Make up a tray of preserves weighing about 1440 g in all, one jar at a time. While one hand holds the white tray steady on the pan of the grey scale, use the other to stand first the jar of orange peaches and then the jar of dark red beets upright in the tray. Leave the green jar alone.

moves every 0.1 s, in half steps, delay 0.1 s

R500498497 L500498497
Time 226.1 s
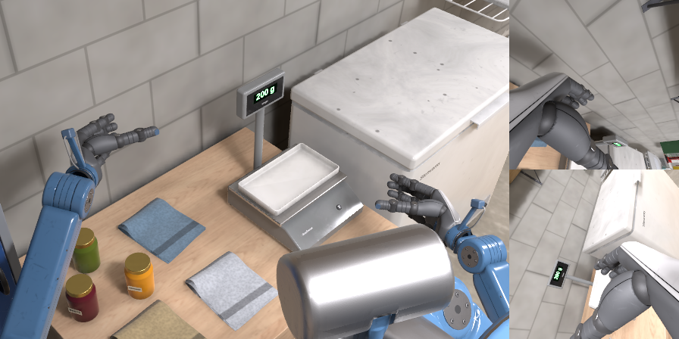C542 R594774540409501541540531586136t521485675i530648677m506649678r482650673l460647646e665808388 L436725537568506574571466438136t521515675i530352677m506351678r482350673l460353646e401774380

Lt510495502i500495498m500499500
Lt552463501i502479490m500487498r500495499l500499499
R500496497 Lt581420481i505460476m500467494r498483494l496494496
Lt569386452i507453466m500452483r495459479l491486490
Lt512380434i506467473m501451471r494455471l485474478
Lt473416449m501474482r496474482l487477479
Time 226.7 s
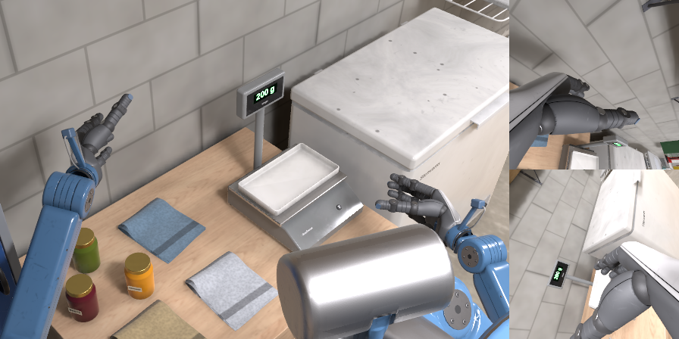C542 R594774540409501541540531586136t521485675i530648677m506649678r482650673l460647646e665808388 L436726537567506574571466438100t607437656i534317658m505316671r480328665l457350644e401774380

Li501492492m500486487r498486487l492487486
L502496496t484488495i501492490m500493493r499493493l496494493
Lt494497500m500494494r499494494l498496495
R493498501501498499500t500503501i500497501m500496500r500496500l500497501 L504502496503502503500l499495493
R481498509503496497500t500507501i500493501m500493500r500493500l500495503 L509512495503504506500t499499499
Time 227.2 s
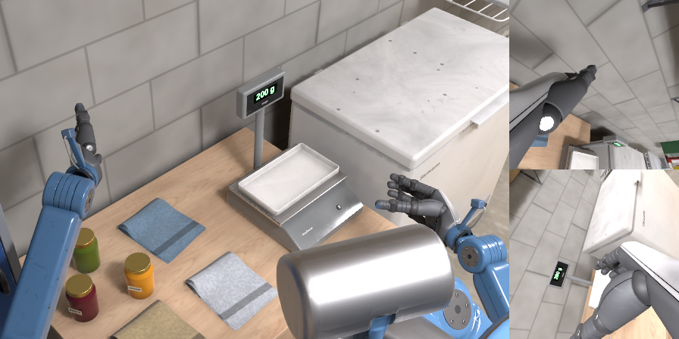C542 R594774540409501541540531586136t521485675i530648677m506649678r482650673l460647646e665808388 L436725537567506574571466438041t580354607i537300643m506283646r475295639l444329626e401774380

R461500525504492493500t500510501i500490501m500490500r500490500l500493504 L519528494504506513500
R441500539508486488500i500490500m500490500r500490500 L530540491505508520500
R422500551508482485500t500505500i500496500m500495500r500495500l500498501 L541554492506512527500
R412496558508480482500t500502500i500500499m500499500r500496500l500497501 L548564490507514531500
R406494560508478479500t500508501i500498500m500499500l500497501e520486642 L550568489509516533500e496512481
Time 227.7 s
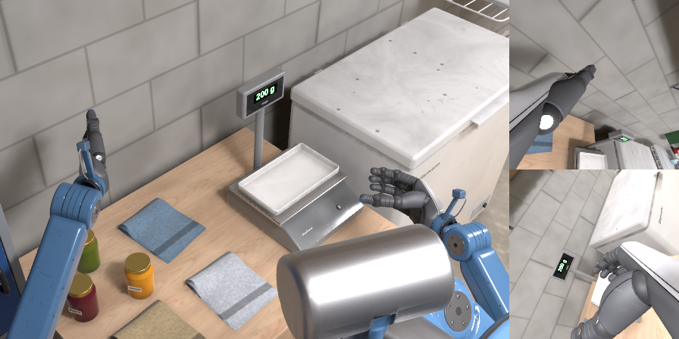C542 R582775547406506532533524591119t521495677i530635678m506637678r482637673l460639650e668810404 L442734536570513570571479433040t579353606i537301643m506282645r475294638l444329625e402777377

R402490559509478478500t500502500i500499500m500498500l500502499e519474646 L551568488509516533500
R400488557511478479500t500503500i500497500m500499500l500501500e512470648 L553566489507516534500
R398484554509480481500t500508501i500495501m500497500l501499501e502464649 L555568492507516534500
R399480553509480481500t500499500i500499500m500499500 L555568495507516534500
R396476550511480479500i500502500 L557566494509516533500
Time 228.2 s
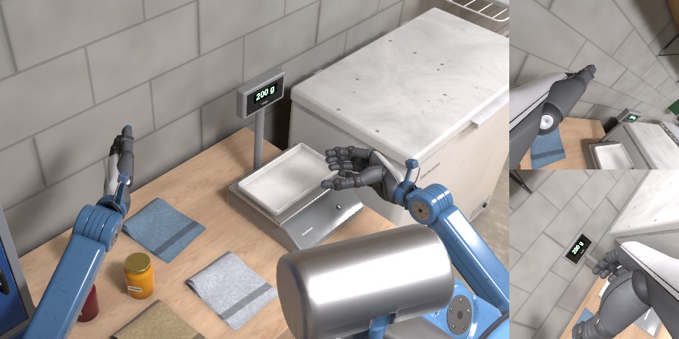C542 R556775562403521514516512598110t521502677i530632678m506635678r482635673l460638651e672803441 L456753534573531561563505422040t579353606i537301643m506282645r475294638l444329625e401780374

R396474547511480479500 L557564494507516531500
R395470543509480481500i500501500e483414647 L558564495506516533500
R398466537509480481500 L558560498506516533500
R401464529509480481500 L558556501507514531500
R413464524509484483500 L551550502506512527500
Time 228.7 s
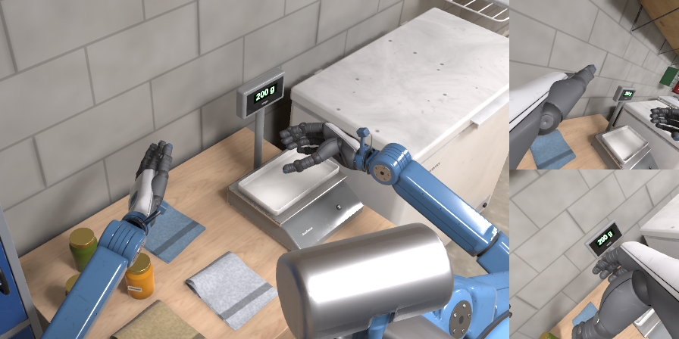C542 R529769573407536496497502600114t521499677i530634678m506634678r482635673l461637651e669784477 L471772533569549554546527416040t579353606i537301643m506282645r475294638l444329625e402781375

R430468516506488486500 L541540500505510523500e505490520
R443472509506490489500 L533530500505508517500
R449474504506492492500 L531526501504508516500
R452476504506492492500 L531526501502508514500
R460480501504494493500 L525518504504506513500
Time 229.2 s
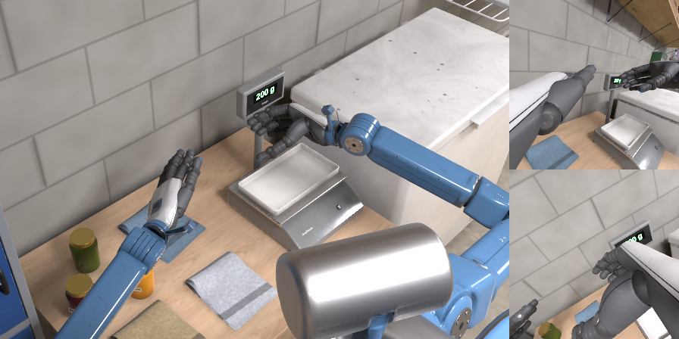C542 R511763577413547487484498599114t521499677i530634678m506634678r482635673l461637651e663759498 L482783534563560550532539414040t579353606i537301643m506282645r475294638l444329625e404781379

R472480502503496494500e479440533 L518516502502504511500
R477484499502496496500 L517514501503504509500
R479482498503496494500 L517512501503504509500
R475486496503496494500 L518514502503504509500
R472484496504496496500e451564521 L518512502503504509500
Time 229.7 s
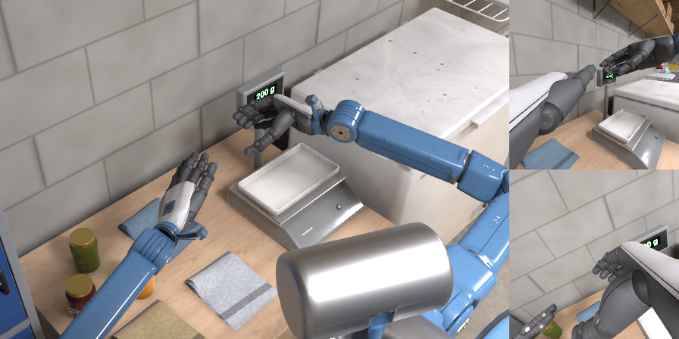C542 R502760578417553483478496597114t521499677i530634678m506634678r482635673l461637651e658747506 L487789536559565549523544413040t579353606i537301643m506282645r475294638l444329625e406780382

R469484496503494497500e450566519 L517512501503504509500
R463482493503492494500e437570523 L523516504502504511500
R448476488505490490500e413578532 L532524508504506516500
R434472485506488489500e390582537 L541532514505510520500
R423470479508484488500e371576538 L545536519505510523500
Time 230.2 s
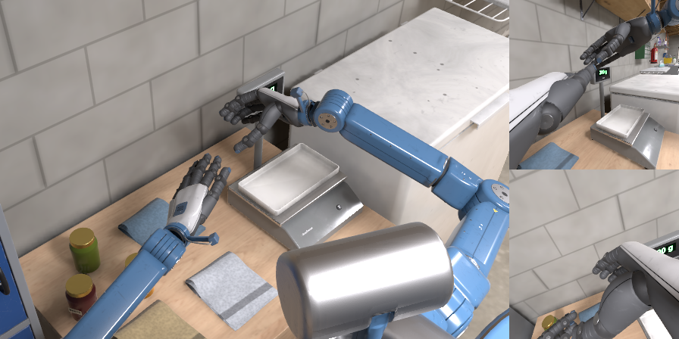C542 R493756577421558479472495596114t521499677i530634678m506634678r482635673l461637651e644762512 L492794537554569548515548413040t579353606i537301643m506282645r475294638l444329625e408780386

R413472469509482486500e370550539 L550538524506512527500
R405478457509480483500 L558544530509514530500
R404492447511480482500 L559544540509514533500
R407510439511478482500 L558544547509514533500
R415534435511478482500 L553540554509514533500
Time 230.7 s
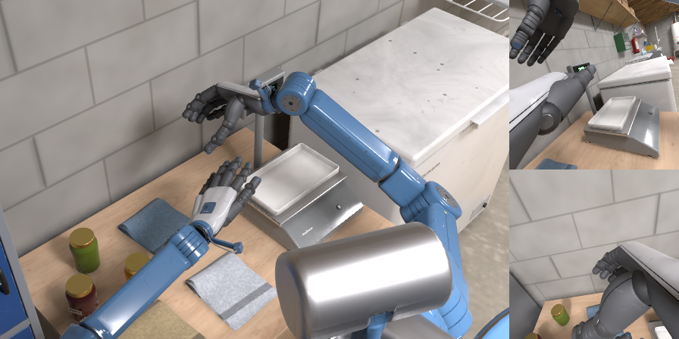C542 R471752568434570471455494589114t521499677i530634678m506634678r482635673l461637651e614771522 L505806545541579546492553416040t579353606i537301643m506282645r475294638l444329625e415775399

R422552436509478483500 L543538555509512530500e555452574
R430568439509478483500 L535530549509510527500e553454566
R437578444509478483500 L524522540506508521500e548462554
R444584451511478482500 L516514529505506514500e537478537
R451584459509480483500 L508506517503504509500e526490522
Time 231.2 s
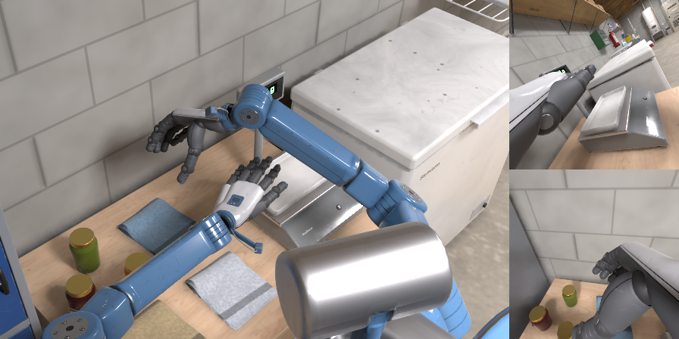C542 R453767553453582466437496577114t521499677i530634678m506634678r482635673l461637651e595774524 L515816559526585547469553421040t579353606i538301643m506282645r475294638l444329625e427763416

R460572466508484485500 L504502507e517498512
R470558473506488489500 Le510496507
R482540481504492493500
R489526488503494497500
R495510494
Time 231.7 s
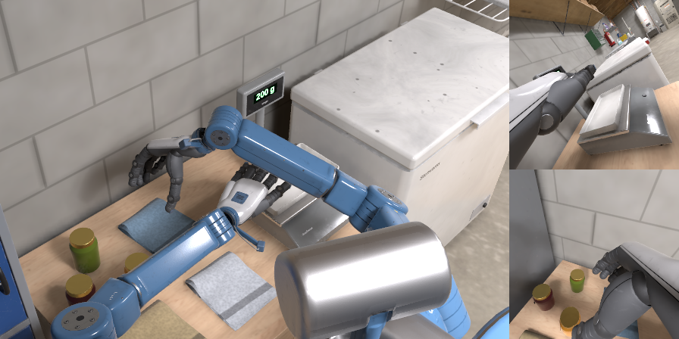C542 R444786545469589466426500568114t521499677i530634678m506634678r482635673l461637651e586778523 L516818562524585547466552422040t579353606i537301643m506282645r475294638l444329625e430762419

hold
hold
hold
hold
R502496496 L502496496
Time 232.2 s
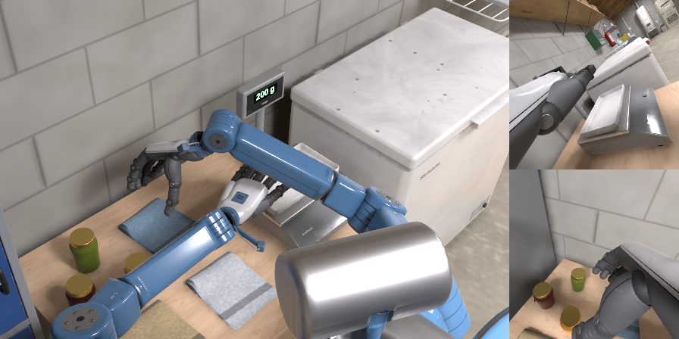C542 R443787544469589466425500567114t521499677i530634678m506634678r482635673l461637651e585778522 L516818562524585547466553422040t579353606i537301643m506282645r475294638l444329625e430762418

R502494496 L502496493
hold
L500496494
hold
hold
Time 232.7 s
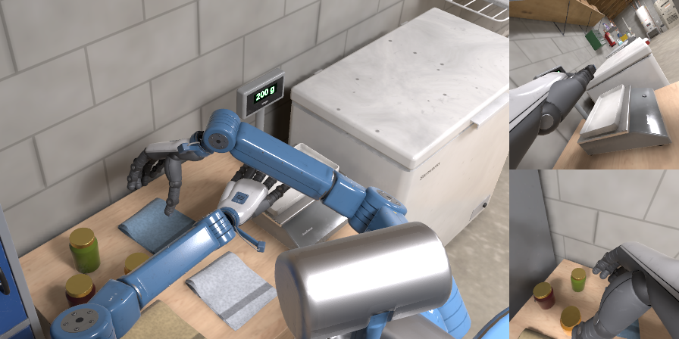C542 R443787544469589466426500567114t521499677i530634678m506634678r482635673l461637651e585778522 L516817562524585547466553422040t579353606i537301643m506282645r475294638l444329625e430762418

R497508494501498499500 L501504499
R495522491501496499500 L501512499
R489544488500492500500 L503526500
R486562488500490500500 L501538504
R482582484500486500500 L503554506501500501500
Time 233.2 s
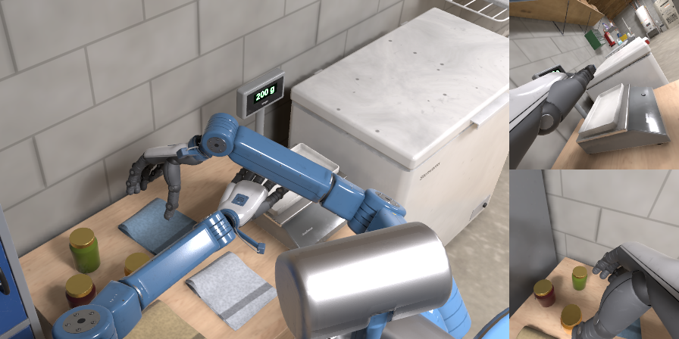C542 R442791543471589465424500564114t521499677i530634678m506634678r482635673l461637651e585780522 L516820562524585547466553422040t579353606i537301643m506282645r475294638l444329625e431764418

R481594482500484500500 L504564507
R479600481500484500500 L504572507
R479600481500484500500 L503574509
R478600479501484501500 L503572509501500499500
R479598481501484501500 L501564507
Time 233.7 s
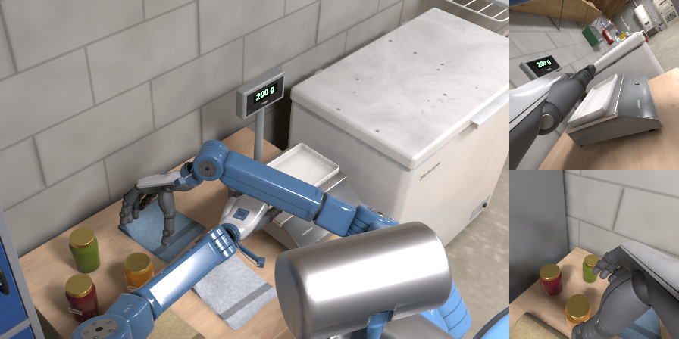C542 R438816539477589461415501553114t521499677i530634678m506634678r482635673l461637651e581789517 L517837565523585547465552422040t579353606i537301643m506282645r475294638l444329625e439773419

R481592482501486501500 L503556506
R482584484500488500500 L501550504501500501500
R485570487501490499500 L503542503
R486560488503490500500 L503534503
R490548490501492501500e479510489 L501528501
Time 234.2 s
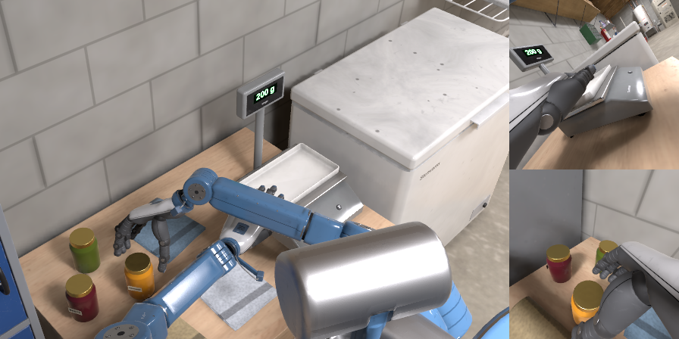C542 R433839535482589458409501541114t521499677i530634678m506634678r482635673l461637651e575796511 L517852567524585547465553423040t579353606i538301643m506282645r475294638l444329625e448779421

R493538490501494501500t500501500i500499500m500498500r500498500l500501500 L501522501
R495524494t500504500i500496500m500495500r500495500l500498501 L500514500
R496514493501498499500t500507500i500492500m500495500r500495500l500495502 L500508497
R497506497t500503500i500496500m500495500r500495500l500495502
R499498499t500503500i500496500m500495500r500495500 L502498496
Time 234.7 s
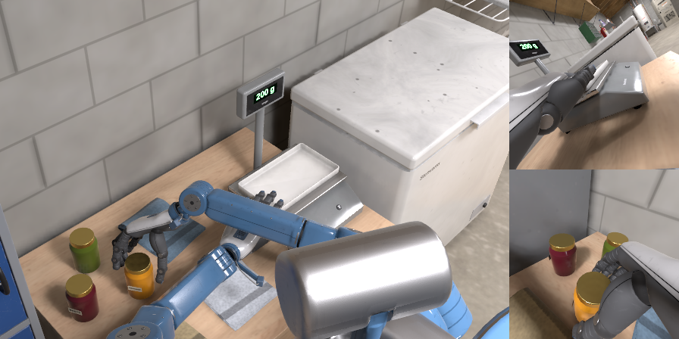C542 R431849534484589458407501536105t521503677i530630678m506630678r482631673l461634652e572798509 L517858568524585548465553423040t579353606i537301643m506282645r475294638l444329625e452781422

Rt500503500i500497500m500496500l500498501
Rl500497501
Ri500499500
Rt500499500m500499500r500499500l500496501
Rt500503500i500496500m500495500r500495500l500494501 L502500496
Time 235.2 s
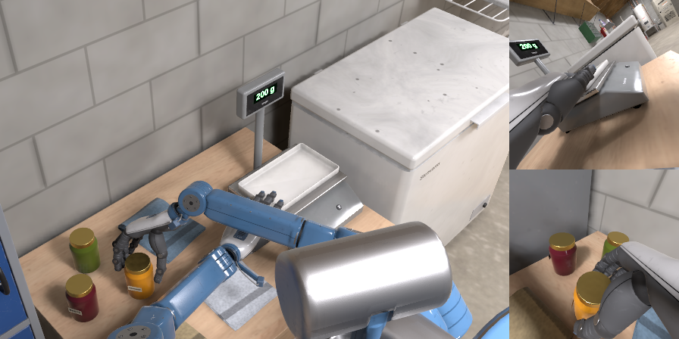C542 R431849534484589458407501536097t522507677i530625678m506625678r482626673l461628654e572798509 L517859568524585548465553423040t579353606i537301643m506282645r475294638l444329625e452781422

Rt500506500i500493500m500492500r500492500l500492500 L502504496
Rt500510500i500490500m500490500r500490500l500491500 L502508496
Rt500511500i500490500m500490500r500490500l500491500 L502508496
Rt500510500i500489500m500489500r500489500l500490500 L502506496
Rt500510500i500500499m500501500r500489500l500490500 L499508496i500496494
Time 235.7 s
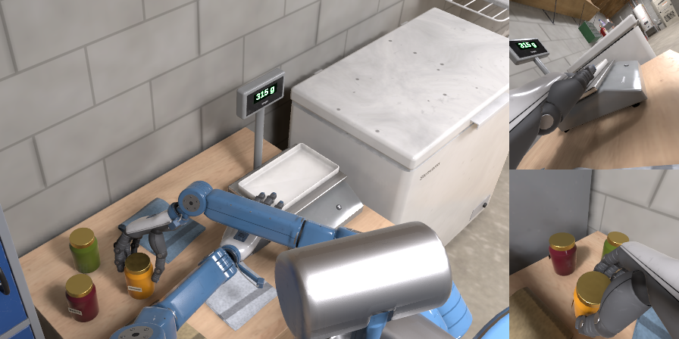C542 R431849534484589458407501536077t522517677i530615678m506615678r482614673l461616655e572798509 L518860568524585548465553423040t579353606i538300643m506282645r475294638l444329625e453782422

Rt500505499i500498499m500499499r500498500l500499500 L499510496i501496494
Rt501515498i500493499m500496499 L500496497500500500500i500496494
Rt501524496i500485499m500491498 L502492496i500497495
Rt501525496 Li500497494
Rt501528496i499483498m500489498r500499500l500499500 Li500500499
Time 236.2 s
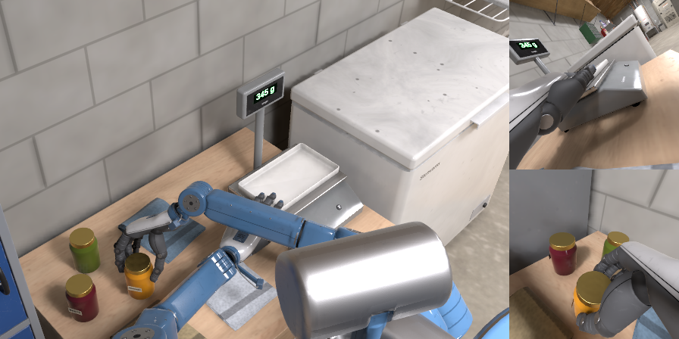C542 R431849534484589458407501536072t522520677i530613678m506614678r482609673l461611655e572798509 L517861569524584548465554423041t579353606i537298640m506282645r475294638l444329625e454783422

Rr500497500l500497500 Li501498497
Li501497496
Li501496494
L500498494499500501500i501496493
L502498496i501496493
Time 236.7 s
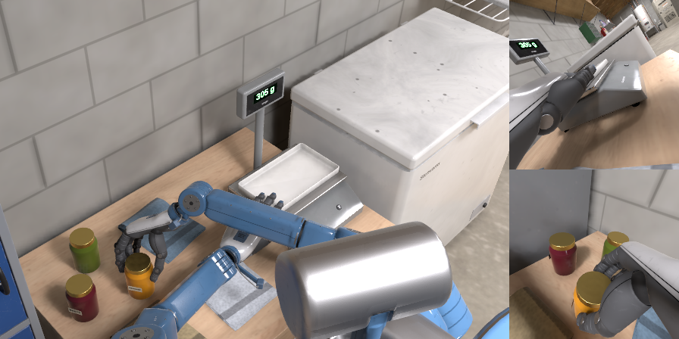C542 R431849534484589458407501536071t522520677i530612678m505613678r482606673l461608655e572798509 L517861568524584548465554423041t579353606i537299641m506282645r475294638l444329625e454782422

L502500496i501496493
Li501497493
Li501496492
Li500499496
Li500500501
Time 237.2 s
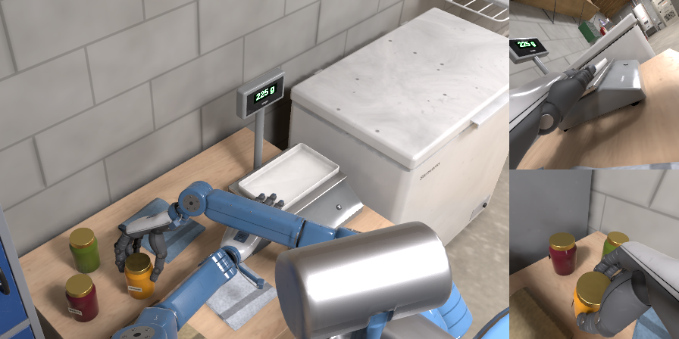C542 R431849534484589458407501536071t522520677i530612678m505613678r482606673l461608655e572798509 L518861568524585548465553423043t579353606i538296635m506282645r475294638l444329625e454782422

R500486497 Li499503505
R500472497 L500500497i500502504
R503446503
R510420507 L500498494
R518398516 L502498493
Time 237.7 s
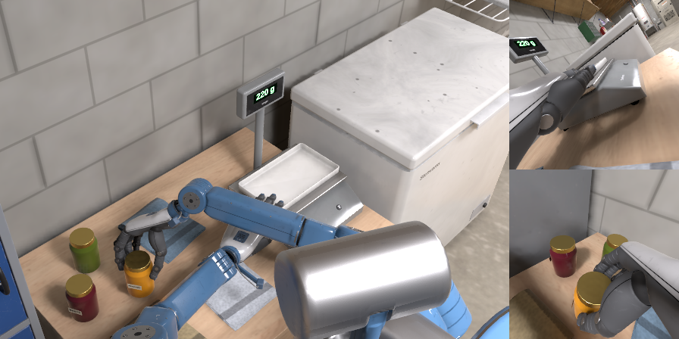C542 R431845534485589458407501536071t521520677i530612678m505613678r482606673l461608655e572797510 L517862569524585547465553423042t579353606i538296638m506282645r475294638l444329625e454782423

R526388519500502500500
R537390531500506500500 L502500496
R550400539500508500500 L502500496r500500499
R559412549500514500500 L502500496
R567422555499518499500 L502500496r500501501
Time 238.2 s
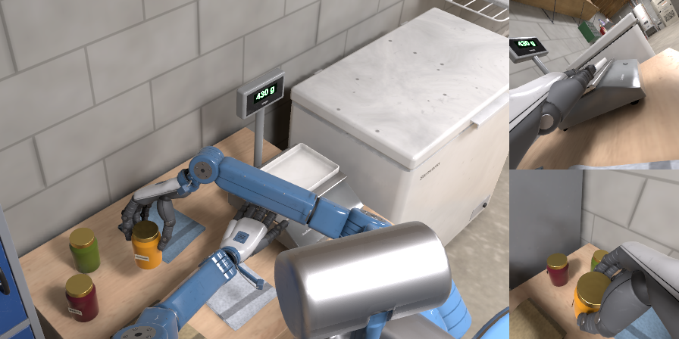C542 R439821541482590459408500540071t521520677i530612678m505613678r482606673l461608655e579789517 L517862568524585548465553423042t579353606i538296638m506282645r475294638l444329625e455782422

R576434561499522499500e560466518
R580442562500526500500e567468514 L500500494
R584454567500528500500e570472508 L500500494
R584462567500526500500 Lr500502502
R585468568499526499500 L502500496
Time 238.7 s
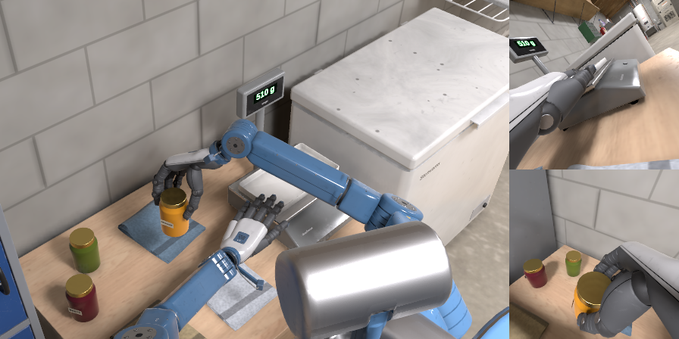C542 R457806557474590464419500558071t521520677i530612678m505613678r482606673l461608655e597781520 L518862568524585548465553423042t579353606i538296637m506282645r475293637l444329625e455783422

R587476567499526499500 Lr500502503
R588480568500528500500 L500502494i500501501
R588484571500528500500 Lr500503503
R587486570500526500500 Lr500502502
R587490570501526499500 Lr500503503
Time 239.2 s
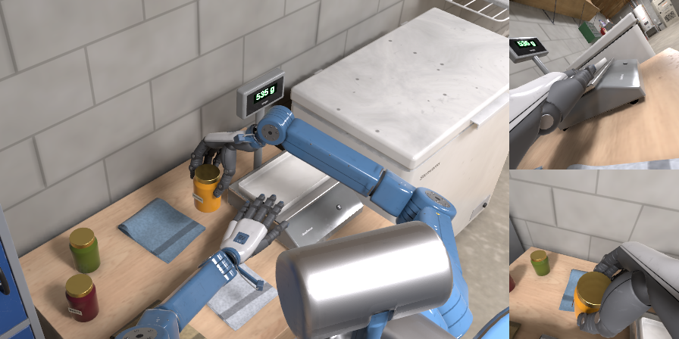C542 R479801576465589471435500576071t521520677i530612678m505613678r482606673l461608655e616775519 L518863569524584548465554423042t579353606i538296637m506282645r475293637l444329625e455783422

R588492568501528499500
R588494568501528499500e547474492 Lr499504504
R588494568500528500500e543474493
R587492570500528500500e537476493 L500502494r499504504
R587494567501528499500 L500502494r500504505
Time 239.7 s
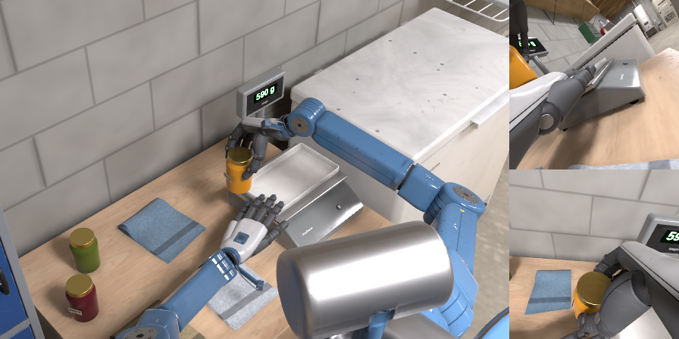C542 R501800595459589480456500590071t521520677i530612678m505613678r482606673l461608655e630768517 L518863569524584548465554423042t579353606i538296637m506282645r475294637l444329625e455783422

R587494567501528499500 Li500502502
R587494567501526499500
R587492570501526499500 Lr500504505
R587494570501524499500
R588494568501522499500
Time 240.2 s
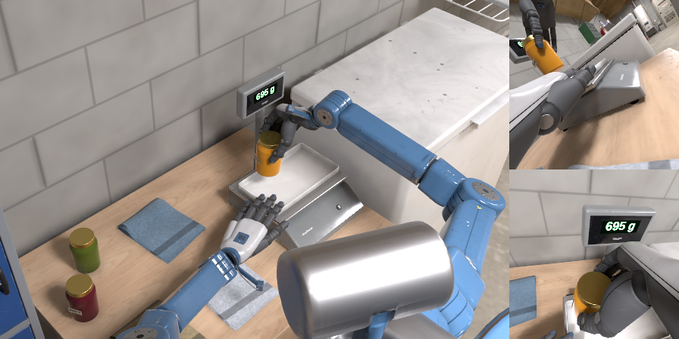C542 R523800614455589490478500598071t521520677i530612678m505613678r482606673l461608655e639762515 L518863569524584549465554424042t579353606i538297637m506282645r475294638l444329625e455783422

R587500567501516499500
R585508568501512499500 Lr500505505
R573524561
R560538550501504499500
R543546534
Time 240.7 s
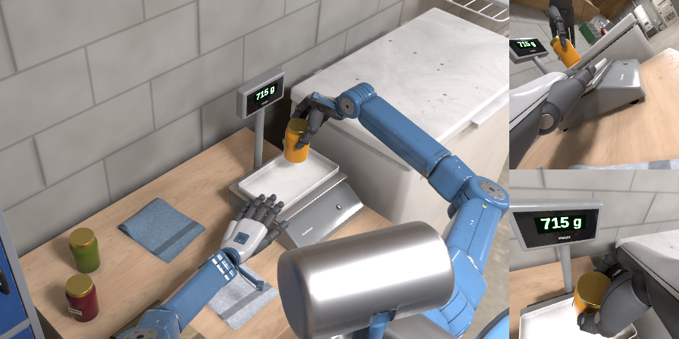C542 R545803633454589495491501600071t521520677i530612678m505613678r482606673l461608655e641761514 L518862569524584549465554424042t579353606i538297638m506282645r475294638l444329625e455784422

R526546519e483518502 Li501501501
R510538505t504528496m501489498
R503526497
R500512494 Li500501502
hold
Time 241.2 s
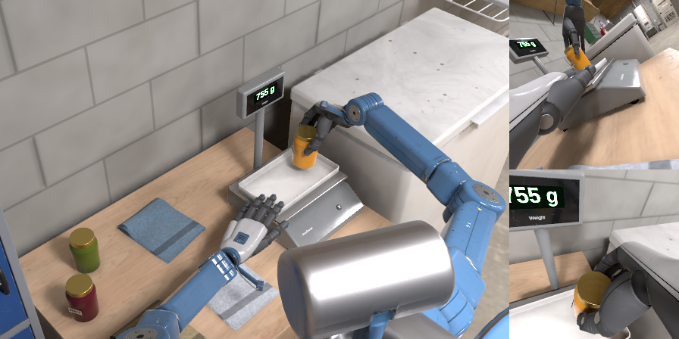C542 R551815639455589496492500600071t522520677i530612678m505613678r482606673l461608655e639764514 L518863569524584549465554424042t579353606i538297637m506282645r475294638l444329625e455784422

hold
Li501501501
Lr499504505
hold
hold
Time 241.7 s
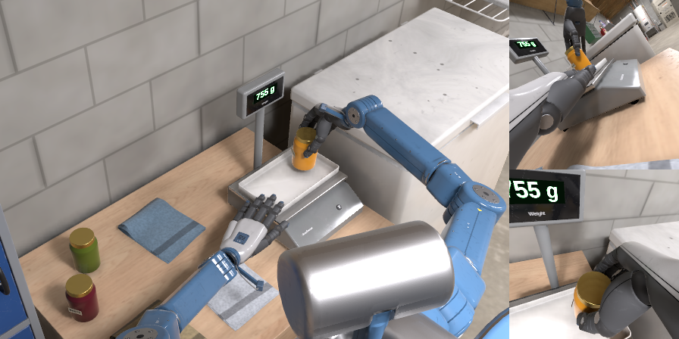C542 R551816639455589496492500600071t522520677i530612678m505613678r482606673l461608655e639764514 L518863569524584549465554424042t579353606i538296638m506282645r475294638l444329625e455783422

Lr500505506
R500490497
hold
Lr499504504
L502502493r499503504
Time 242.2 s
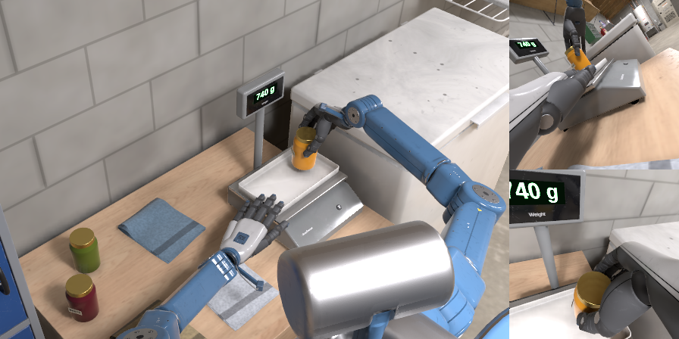C542 R551816639455589496492500600071t522520677i530612678m505613678r482606673l461608655e639764514 L517862569524584549465554424042t579353606i538296638m506282645r475294638l444329625e455784422

R502494496
R502498496 Lr499503503
R502502496 Li500501501r499504504
R502506496 Lr499505505
R500506497 Lr499503503
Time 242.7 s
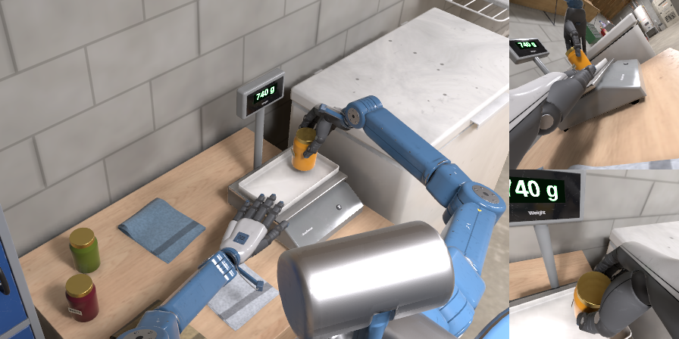C542 R551817638455589496492500600071t522520677i530612678m505613678r482606673l461608655e639765514 L517862569524584549465555424042t579353606i538297638m506282645r475295640l444329625e455784421

R501504499 L502504493i500499499r499502502
R501504499t502528496 Lr499502501
R500504497 L503504492r499502500
R499504496
R502504496 Lr499501499
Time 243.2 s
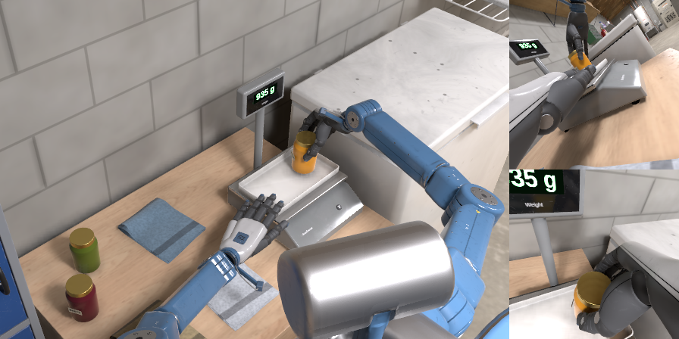C542 R551821639455589496492500600071t522520677i530612678m505613678r482606673l461608655e638766514 L517862569524584550465555424042t579353606i538296638m506282645r475295640l444329625e455784421

R502504496 L503498494r500502500
R502504496 Lr500501500
R502506496 L500500494r500500499
R502492496 Lr500498497
Li500501501r500498498
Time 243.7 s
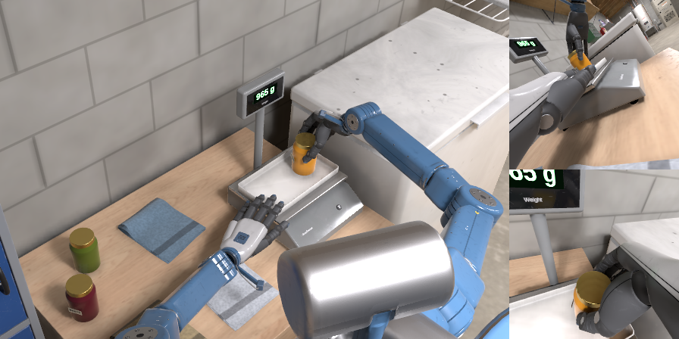C542 R551822639455589496492500600071t523520677i530612678m506613678r482606673l461608655e638767514 L518863568524584548465553423043t579353606i538296637m506282645r475294636l444329625e455783422

Rt500528495m501489498 Lr500503505
Li500502502r500502505
Li500502502
Li500502502r500502503
R500496497t501520498i499488499m501492499 Lr500503504
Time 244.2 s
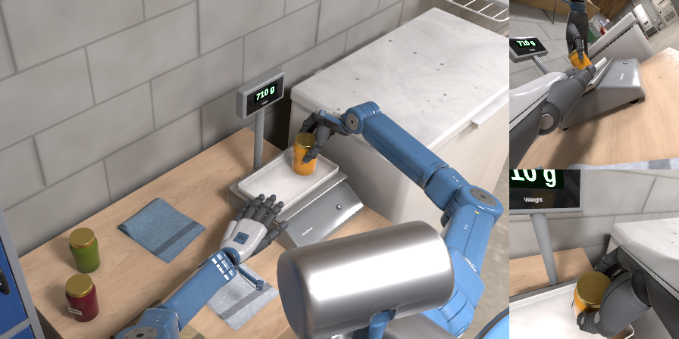C542 R551822639455589496492500600071t521520677i530612678m506613678r482606673l461608655e638767514 L517863569524584548465554423042t579353606i538296637m506282645r475293636l444329625e455783422

R500498497t500506500i500497500m500498500 L503502494
Rt500499500i500501500m500501500
Rr500501500l500501500
Rt500499500m500501500r500502500l500502500
Ri500501500
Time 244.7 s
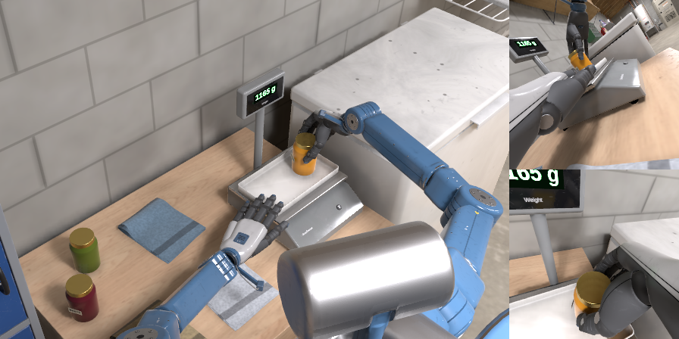C542 R551822639455589496492500600075t521518677i530614678m506615678r482606673l461608655e638767514 L517863569524584548465554423042t579353606i538297637m506282645r475293637l444329625e455784422

R502496496t500497500i500503500m500503500r500504500l500504500
R504482496t500493500i500507500m500507500r500509500l500510500 Lr501503503
R511462498t500491500i500509500m500510500r500515500l500516500 Li501501501
R518434499t500491500i500510500m500510500r500516500l501511500 Lr501504504
R517416495t500491500i500510500m500510500r500514500l501507499
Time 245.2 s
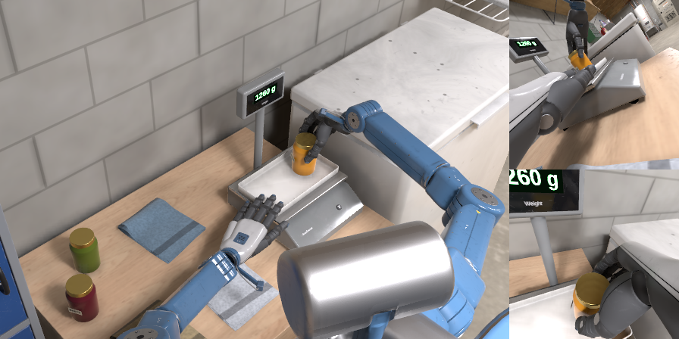C542 R552819639455589496492500600089t521511677i530621678m506622678r482617673l461621656e639765513 L517863569524584549465554423042t579353606i538297637m506282645r475293637l444329625e455784422

R498410477t500493500r500509500l500508497 Li500501502r500504505
R472420455m500503500l499508497 Lr500504505
R441446437500498500500 Lr500505505
R420474429500496500500t500497500i500503500m500503500r500504500l500503499
R409498423500492500500l500503499 Li501501501
